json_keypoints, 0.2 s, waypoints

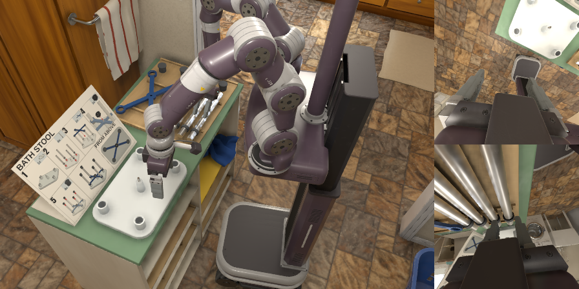R 354 -193 884, 15 53 -83, -96 27 -1, 36. L 343 326 1163, 4 5 -100, 1 -100 -5, 94. Base. Camera 100 887 2051, 10 -62 -78, -98 -18 1
{"right": {"points": [335.6, -256.8, 984.1, 381.1, -200.2, 884.5, 326.9, -185.2, 884.1]}, "left": {"points": [338.1, 319.6, 1282.6, 343.8, 269.1, 1159.9, 342.2, 382.9, 1165.9]}, "base": [0.0, 0.0, 0.000]}

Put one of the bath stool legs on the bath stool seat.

{"right": {"points": [329.8, -271.8, 974.2, 375.3, -215.3, 874.6, 321.1, -200.3, 874.3]}, "left": {"points": [338.0, 319.5, 1282.6, 343.7, 269.0, 1159.9, 342.1, 382.8, 1165.9]}, "base": [0.1, -0.1, 0.000]}
